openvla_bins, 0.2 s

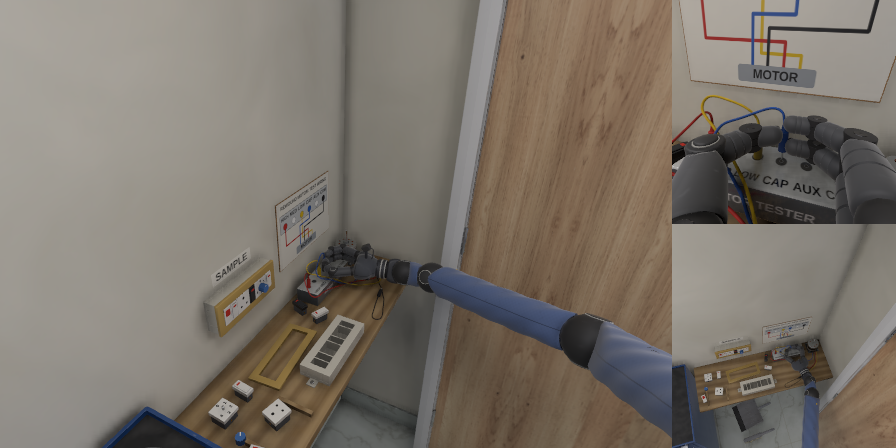R -39 115 1333, -96 -13 26, 29 -47 83, 1, tips 0 -13 159, 15 9 160, -15 12 161. Base. Camera 1663, 1 -88 -47

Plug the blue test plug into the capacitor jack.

128 131 130 128 128 128 0 128 128 128 128 128 128 128 128 128 128 128 128
